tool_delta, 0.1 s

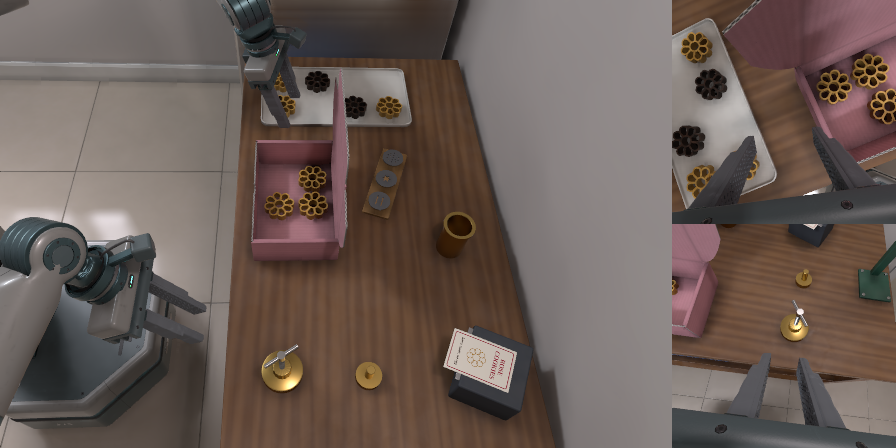R -166 758 293, 50 86 2, 4 0 -100, 35. L -50 830 818, 28 96 0, -22 7 -97, 75. Base. Camera 949, 5 85 53, 100 -6 0

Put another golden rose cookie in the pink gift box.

R500500500500500500500 L476463502492494523502 B500500500
